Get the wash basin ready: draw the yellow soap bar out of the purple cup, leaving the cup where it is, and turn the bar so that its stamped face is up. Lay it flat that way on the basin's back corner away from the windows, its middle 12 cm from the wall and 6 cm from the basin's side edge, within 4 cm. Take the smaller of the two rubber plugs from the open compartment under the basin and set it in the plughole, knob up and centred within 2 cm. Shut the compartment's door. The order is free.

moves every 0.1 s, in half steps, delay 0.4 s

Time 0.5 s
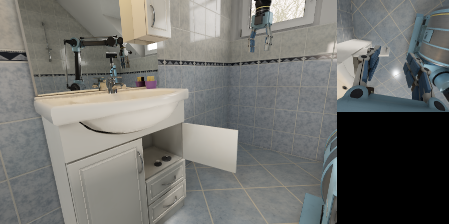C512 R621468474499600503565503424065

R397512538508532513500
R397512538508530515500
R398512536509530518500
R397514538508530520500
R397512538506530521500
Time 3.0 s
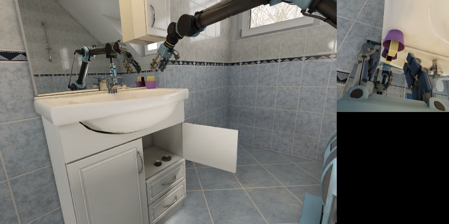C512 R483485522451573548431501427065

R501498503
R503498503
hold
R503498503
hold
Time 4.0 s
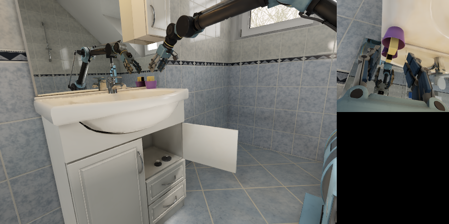C512 R482485523450572548431500428065

R465540543501500503500
R472534533
R483520520
R492508510
hold
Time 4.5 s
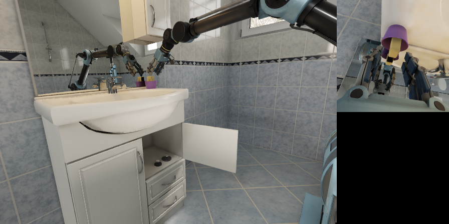C512 R476491530450572548431500428055

hold
R501500503500500500460
R501500503500500500460
R502500501500500500460
R502498501500500500462
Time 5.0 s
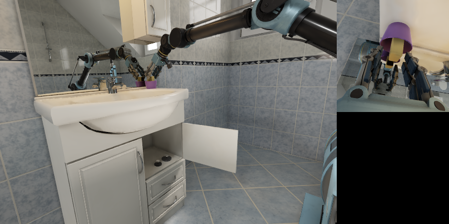C512 R473495534450571548431500428055

hold
hold
hold
hold
R504480499503500503500
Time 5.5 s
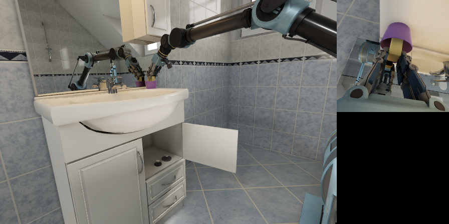C512 R473495534450571549431500428026

R508460496506500506500
R509444490508500509500
R508438482509498511500
R503444459508492509500
R498458436505486504500
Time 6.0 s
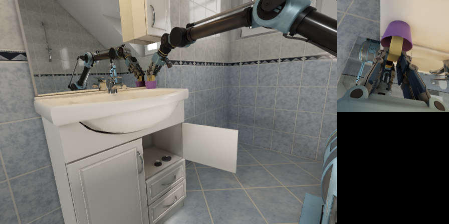C512 R473492533449570550431500428026

R490472415501482498500
R486480401499478496500
R482484395497476495500
R482488393496476494500
R482488395496476494500
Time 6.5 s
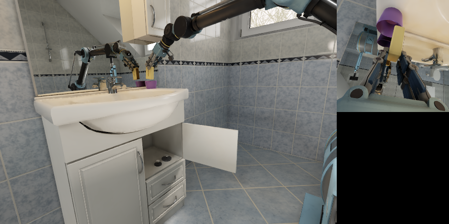C512 R473479522441564550436501423026

R480486393497474495500
R477488396497474497500
R475490395495476496500
R473492396497476497500
R466492396497476497500
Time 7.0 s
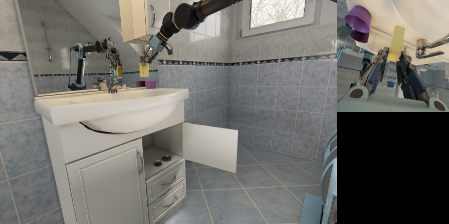C512 R468476493435567536454502411026

R461496401497476497500
R456500402497476497500
R451504404499476497500
R444508408499476497500
R438512414498476499500
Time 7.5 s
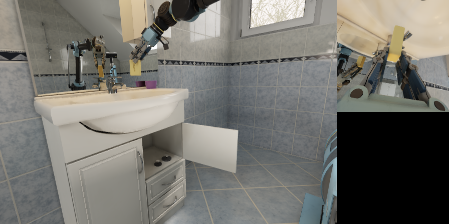C512 R460474465431570519474501403026

R434516418498476499500
R429520422498476499500
R426524425498476499500
R424526429499474502500
R422526430499474502500
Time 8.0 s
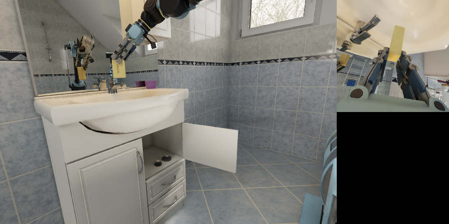C512 R445476440430572504495501400026

R421526432497476501500
R421526434500476500500
R421528432500474500500
R424528435499476502500
R436522443497480501500
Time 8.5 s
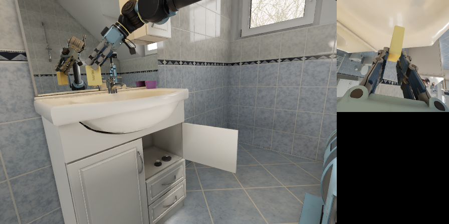C512 R424483420431572487518500402026

R452514459499484502500
R475508479499490502500
R493500496
hold
hold
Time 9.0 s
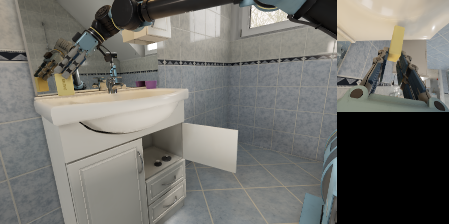C512 R405490403436572473538500408026

R503498503
hold
R501500503
R501504503
R504512501
R506518502
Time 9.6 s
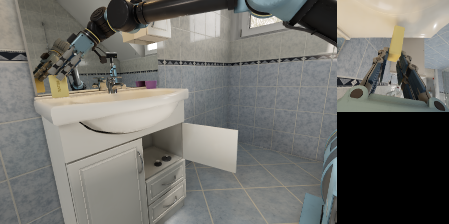C512 R403491401436571471541500409026

R504518501501500498500
R504512501
R502506501500500500540
R502502501500500500540
R502500501500500500540
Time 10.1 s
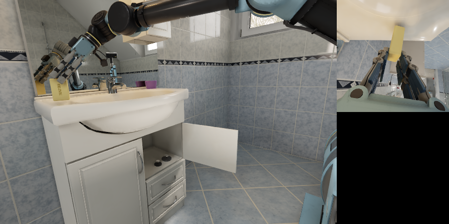C512 R403494401436571472541500409026

R501498503500500500531
hold
hold
R504498501498504499523
R504500499498514499500
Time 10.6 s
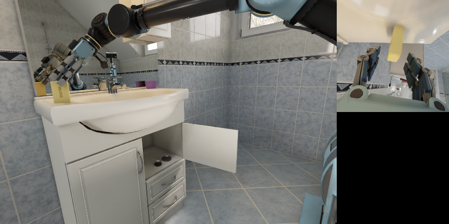C512 R403496401436572472541500409067

R505500497501524498500
R506502496501532498500
R506504496501536498500
R506504494503536499500
R506502494501536498500
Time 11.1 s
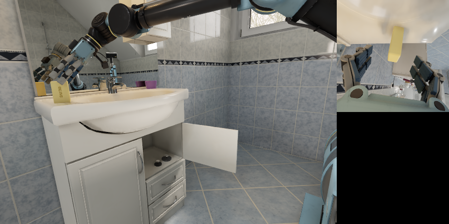C512 R403496401435572476534499406098

R506502494501538496500
R506504496501538496500
R504504493501538498500
R504504493501538498500
R503504490499538496500
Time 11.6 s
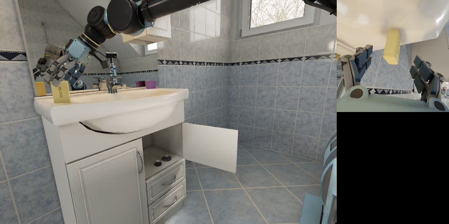C512 R405498399432573498502499400098

R501504492499538496500
R502504492501536498500
R503504490501536498500
R501504492499538497500
R499504491499538497500
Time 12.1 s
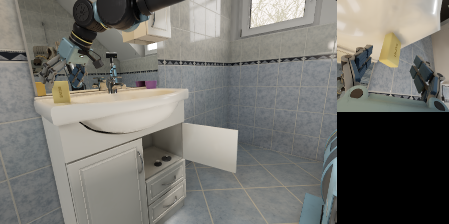C512 R405500397438575522467499406098

R498504493499538497500
R497506491499538497500
R497506491499538497500
R497506491499536497500
R495504490499536497500
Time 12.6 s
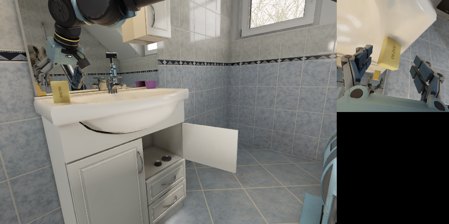C512 R405501395450577541436500423098

R496504492499534497500
R496504492498528499500
R499502497498518499500
hold
hold
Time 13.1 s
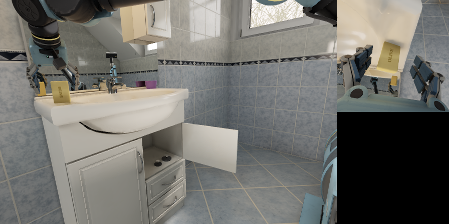C512 R404503392469578554414500449098

hold
hold
hold
R499496502
hold
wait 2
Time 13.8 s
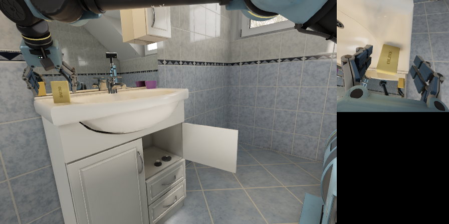C512 R403503391475579556409500459098

R502500507500500500480
R501502515
R503504524
R503504528
R502504526502498501500
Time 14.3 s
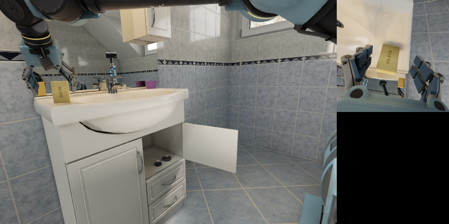C512 R403503391475579556409500459098

R502502520
hold
hold
R502498501499500502460
R501498503499500502460
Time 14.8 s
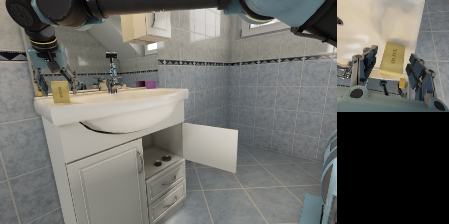C512 R403505397475579556409501458078

R501498503500500500460
R502498501500500500460
R502500501500500500490
R501498503500500500490
R501498503500500500490
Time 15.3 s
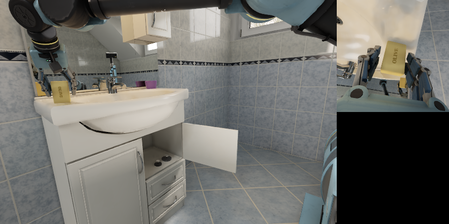C512 R403505398474578556409500458054

hold
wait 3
R499482502496504505500
R499468504494510511500
R498470506492514518500
R498484508489518526500
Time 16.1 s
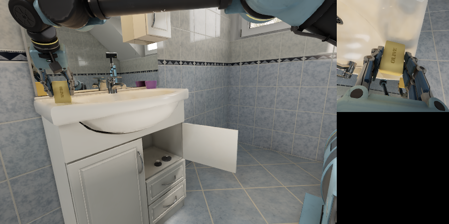C512 R403505398474578556409500458051

R498490508488520530500
R498490508486522529500
R496490507487522527500
R495492509485520527500
R493492508485520527500
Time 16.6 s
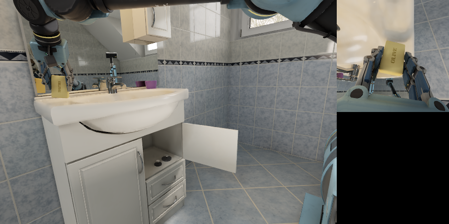C512 R402500399469578554406483470051

R494492513484520529500
R494494513482520528500
R494494513481518525500
R492494512481518525500
R491496514481520525500
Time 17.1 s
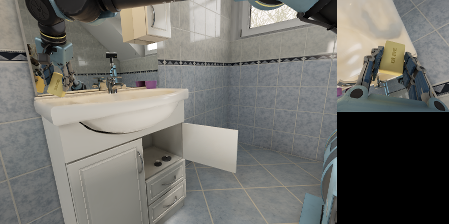C512 R400498401460576551410457493051

R491496514479520525500
R491498514479518525500
R493498516477518524500
R493500516475518524500
R490500518475516524500
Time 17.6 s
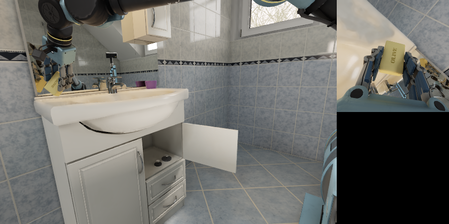C512 R398498404451573547424437519051

R489500515476516522500
R490500518476518522500
R490502518474518521500
R489504520472516520500
R488504517472516520500
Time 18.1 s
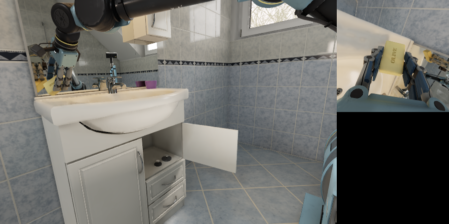C512 R395498408442571540445430545051

R487506519473516519500
R487506519471516518500
R489506522469516517500
R489506520469514517500
R487508521470514515500
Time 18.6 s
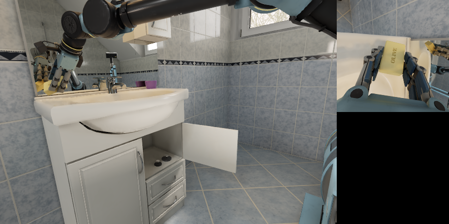C512 R391500412435568533467436569051

R487508521470514515500
R487508521470514513500
R487508521468514513500
R485508520467514512500
R486508523467514512500
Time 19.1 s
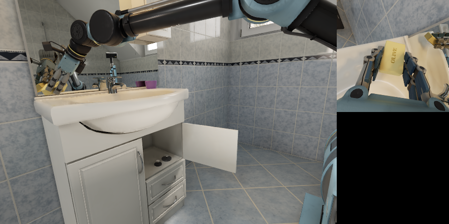C512 R387502418429566524487455588051

R486510523467514510500
R487510521469512511500
R491514516476510509500
R494518513483508507500
R498518506
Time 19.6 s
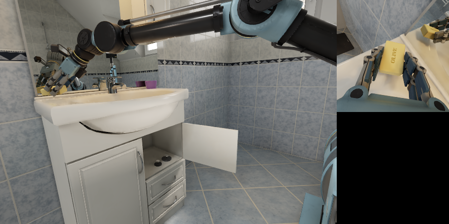C512 R383505423424563514504483598051

R501516503497500501526
R502508501
hold
hold
hold
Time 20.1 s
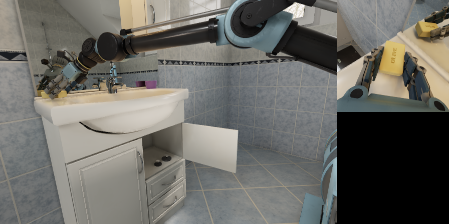C512 R381510426421561509511500599051

hold
R515480501
R530462497500500500473
R554456488502502501500
R573462477504504501500
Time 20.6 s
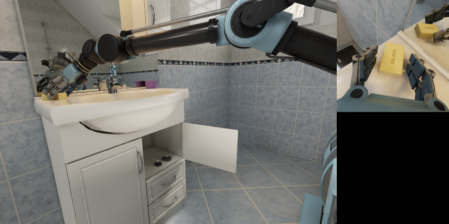C512 R381511426421561509511500599077

R589474466506506502500
R598488458508506501500
R603494456508506501500
R605496456508506501500
R605498456508506501500
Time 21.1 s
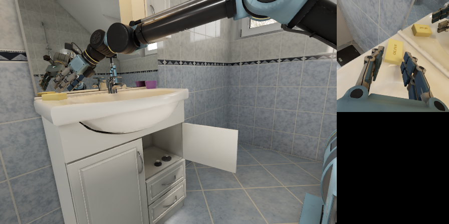C512 R394502422421560512513498599050

R605498454508504501500
R603496456508502501500
R603496456506502500500
R603498456508500501500
R605498456508500501500
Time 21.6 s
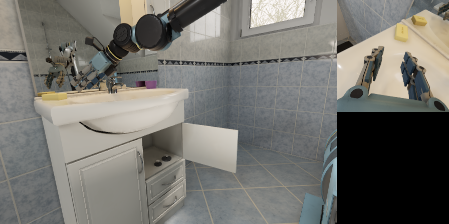C512 R421502409420556521519490598050

R606498459508500501500
R606500459508498501500
R603504460508498502500
R604512465508498502500
R603520468506498500500
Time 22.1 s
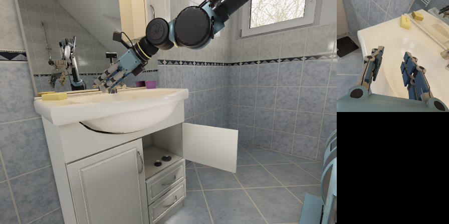C512 R449502397419552526520483596050

R601530474504500499500
R596546483502502501500
R590562496498504499500
R575576508495504496500
R566586517493506496500
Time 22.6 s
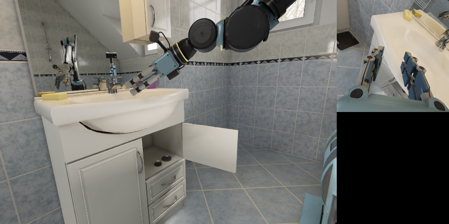C512 R477505386417549529519476595050

R551594529491508495500
R543598537490510492500
R531600548490510491500
R522600554491510489500
R512598559491510489500
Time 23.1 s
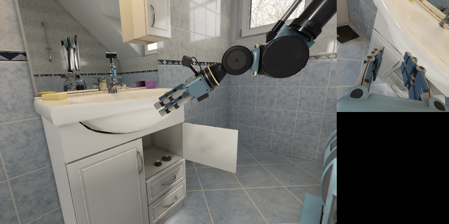C512 R499524386419549531523479595050

R507596563492510487500
R500594570492508485500
R497590575492508485500
R492584577492508485500
R489582578494510487500
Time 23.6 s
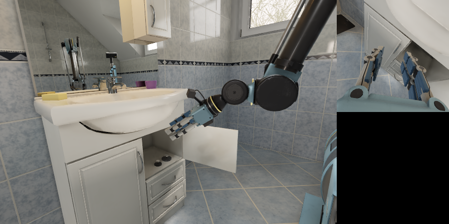C512 R505551399425557534530484594050

R484578581495510490500
R483576583494508492500
R483574585496508494500
R483572585497508497500
R482570587496508501500
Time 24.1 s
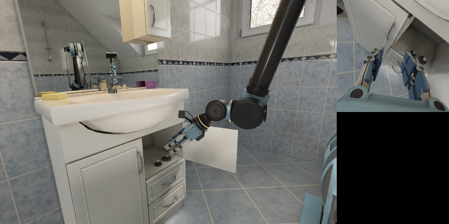C512 R503575419435567535536487592050

R480568586495508503500
R478566587494508504500
R477564589494508506500
R477562591494508506500
R475558589492508504500
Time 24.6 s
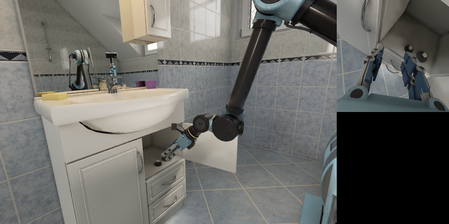C512 R498595442438570536542490590050

R477546577492506504500
R483534560493506502500
R491518533
hold
R502496501
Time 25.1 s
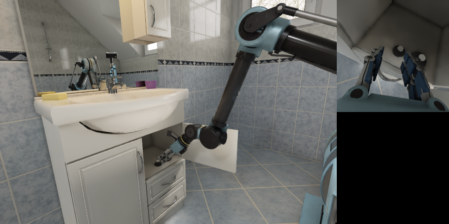C512 R491612466438569536548498587050

hold
R499498502499500502495
R491502508
R483508513
R472512520
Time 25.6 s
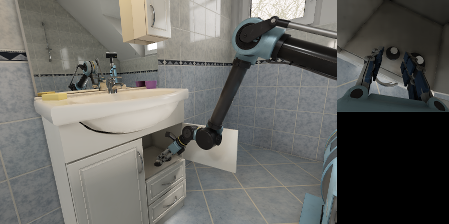C512 R489615472438570536550500587050

R464514526502500501500
R465514524
R473514519
R481510513
R489504509
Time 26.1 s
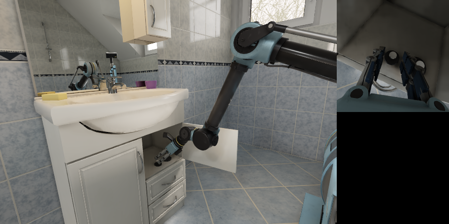C512 R485618475438570536550500587045

hold
R499500502
R500500500499500502460
R500500500499500502460
R502498501500500500460
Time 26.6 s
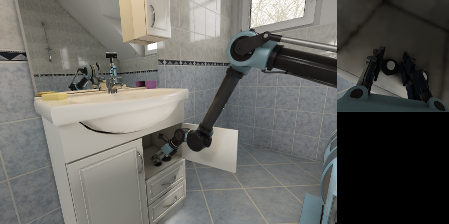C512 R479620479438569536550500587045

R502498501500500500465
hold
hold
hold
hold
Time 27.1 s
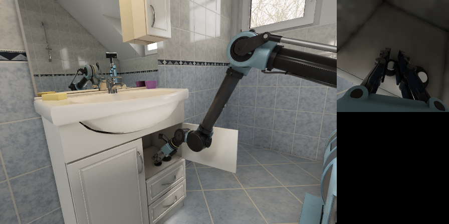C512 R479620479437569536550500587020

hold
hold
R500500500
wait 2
R510488495501500503500
R523478487503500503500
R543466472504498506500
R558456458508494507500
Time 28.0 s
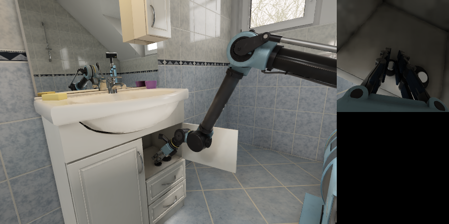C512 R479621479437569536550500587018

R567446448510492503500
R571438445508492501500
R569428449504490499500
R564420452503490499500
R561416455501490498500
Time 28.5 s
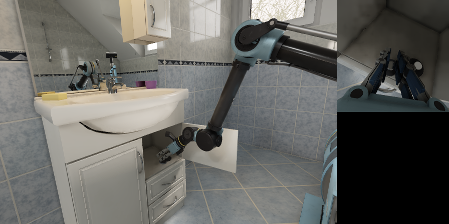C512 R489612471433564538548497588018

R557412455499492497500
R556410457499492497500
R554410459498492499500
R551408460496492501500
R549406459494492500500
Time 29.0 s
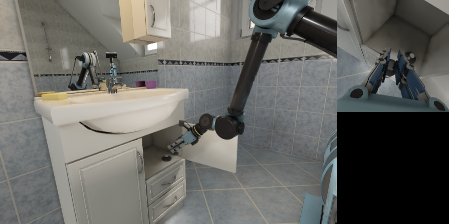C512 R506592457431563535540494591018

R546402462494494500500
R543400466494494498500
R538400466492494498500
R533396469490494497500
R528394473490494497500
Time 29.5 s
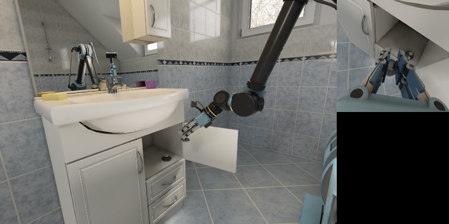C512 R518570447430565528534496594018

R522392478490494497500
R514390483490494497500
R506388489490494497500
R493388496492494498500
R481392500494494500500
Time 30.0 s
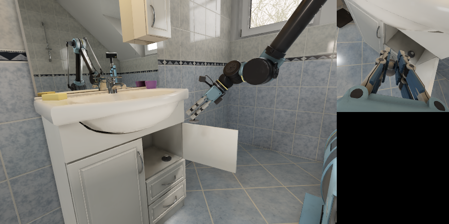C512 R529539436431570518528503596018

R463400511497494501500
R444412522499494502500
R423438536503494503500
R409466546507496504500
R401492552510498508500
